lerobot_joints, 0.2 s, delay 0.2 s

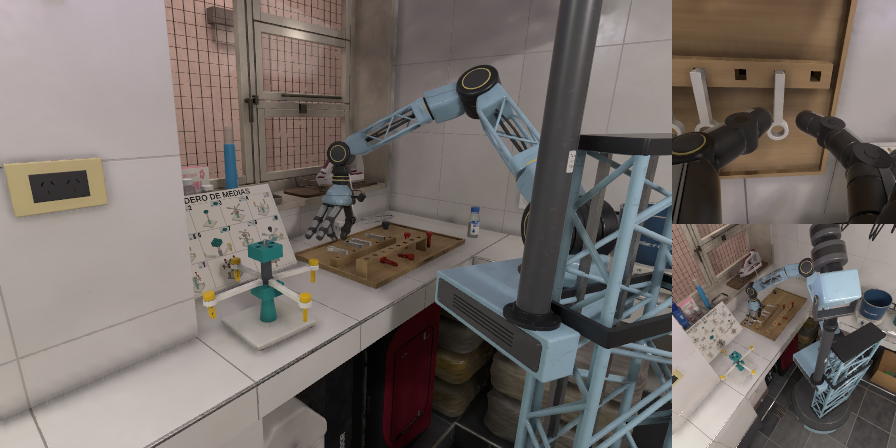R joints 16 52 57 94 -40 63 -66, 700 265 101, -10 6 -99, -44 89 10, 22, tips 0 -23 175, 30 124 157, 0 21 178, -30 117 163. Torso joints 501. Base. Camera -502 727 503, 90 -34 -27, -35 -94 1
{"j1.pos": 16.1, "j2.pos": 51.7, "j3.pos": 56.7, "j4.pos": 93.7, "j5.pos": -40.0, "j6.pos": 62.6, "j7.pos": -65.5, "grip.pos": 14, "thumb_x.pos": 0.0, "thumb_y.pos": -23.4, "thumb_z.pos": 175.5, "index_x.pos": 30.3, "index_y.pos": 124.5, "index_z.pos": 156.8, "middle_x.pos": 0.0, "middle_y.pos": 21.5, "middle_z.pos": 177.9, "ring_x.pos": -30.3, "ring_y.pos": 117.5, "ring_z.pos": 163.2, "t1.pos": 500.6, "forward.pos": 0.0, "left.pos": 0.0, "turn_left.pos": 0.0}

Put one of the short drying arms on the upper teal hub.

{"j1.pos": 15.0, "j2.pos": 53.3, "j3.pos": 54.0, "j4.pos": 95.3, "j5.pos": -42.7, "j6.pos": 58.2, "j7.pos": -64.2, "grip.pos": 10, "thumb_x.pos": 0.0, "thumb_y.pos": -19.4, "thumb_z.pos": 175.5, "index_x.pos": 30.3, "index_y.pos": 124.4, "index_z.pos": 156.9, "middle_x.pos": 0.0, "middle_y.pos": 16.5, "middle_z.pos": 177.9, "ring_x.pos": -30.3, "ring_y.pos": 124.9, "ring_z.pos": 156.8, "t1.pos": 500.7, "forward.pos": 0.0, "left.pos": 0.0, "turn_left.pos": 0.0}
